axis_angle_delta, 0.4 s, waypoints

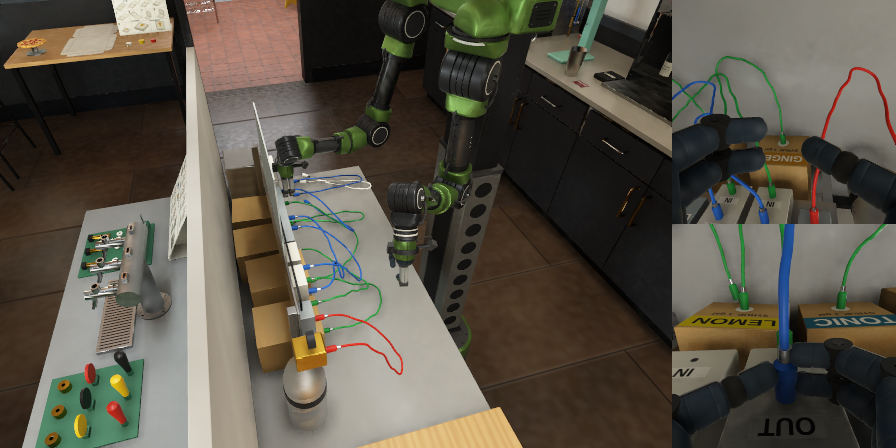R 520 -158 249, 4 1 -100, -5 100 0, 7, tips 0 -12 127, 12 11 130, -12 13 131. L 308 417 351, 0 -18 -98, 20 96 -18, 23, tips 0 20 130, 12 -19 130, -12 -19 131. Base. Camera 657 1143 1229, -18 -73 -66, -97 26 -2

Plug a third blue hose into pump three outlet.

right position: 1.5 0.0 0.2; rotation: 0.11 -0.99 0.01 0.4; gripper: 0.0; thumb: 0.0 1.6 -1.2; index: 0.0 -1.4 -0.8; middle: 0.0 -1.6 -0.9
left position: 0.1 0.0 0.0; rotation: 0.14 0.99 -0.08 0.1; gripper: 2.2; thumb: 0.0 0.0 0.0; index: 0.0 0.0 0.0; middle: 0.0 0.0 0.0
base: 0.0 0.0 0.0
